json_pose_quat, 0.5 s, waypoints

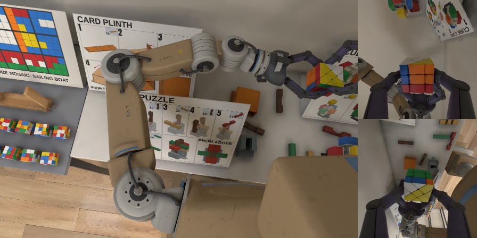R 405 -78 1189, -4 37 -93, -99 -15 -1, 53, tips 0 -35 146, 0 35 147. L 403 -69 1162, 0 -100 -8, 100 -1 1, 53, tips 0 37 146, 0 -33 147. Base. Camera 52 216 1691, 29 6 -95, 25 -97 1
{"right": {"position": [0.405, -0.078, 1.189], "rotation": [0.128, -0.746, 0.638, 0.139], "gripper": 0.053, "thumb": [0.000, -0.035, 0.146], "index": [0.000, 0.035, 0.147]}, "left": {"position": [0.403, -0.069, 1.162], "rotation": [0.480, 0.523, 0.517, -0.478], "gripper": 0.053, "thumb": [0.000, 0.037, 0.146], "index": [0.000, -0.033, 0.147]}, "base": [0.000, 0.000, 0.000]}

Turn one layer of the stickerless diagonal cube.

{"right": {"position": [0.406, -0.078, 1.190], "rotation": [0.075, -0.867, 0.483, 0.098], "gripper": 0.038, "thumb": [0.000, -0.031, 0.145], "index": [0.000, 0.026, 0.145]}, "left": {"rotation": [0.480, 0.524, 0.516, -0.479], "gripper": 0.038, "thumb": [0.000, 0.033, 0.145], "index": [0.000, -0.026, 0.145]}, "base": [0.001, 0.000, 0.000]}
